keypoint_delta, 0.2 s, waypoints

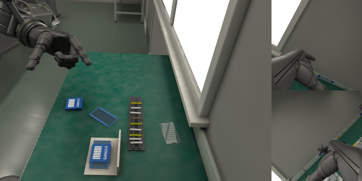R -419 308 11, 71 10 70, 71 -8 -70, 81, tips 13 -10 103, 18 89 104, 3 90 105, -11 90 102, -24 88 86. L -128 207 344, 27 21 -94, -96 -3 -28, 61, tips 13 11 103, 13 -89 104, 5 -37 63, -9 -33 58, -18 -33 51. Base. Camera 630, 3 61 79, 100 -5 0

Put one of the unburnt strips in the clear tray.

R500500500500500501500500501 L506507508512501503488500496t500491500i499510498m500500499r500499498l500500500 B499500500
